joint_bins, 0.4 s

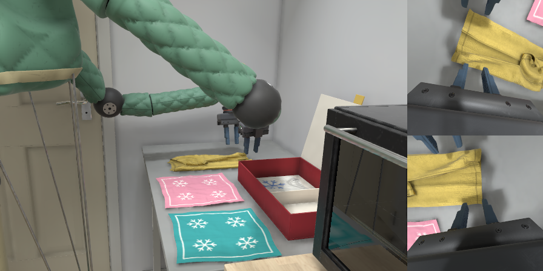R joints 44 33 -63 84 56 -72 -28, 820 -158 74, 11 17 -98, 94 -34 4, 32. L joints 34 0 -28 67 30 -96 -82, 841 -34 76, -11 -23 -97, -94 33 2, 32. Torso joints 939. Base. Camera -240 -1070 506, 64 72 -26, 75 -66 1

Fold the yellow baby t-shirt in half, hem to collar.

129 127 127 127 126 123 154 75 144 121 127 96 140 137 97 74 127 128 128 128
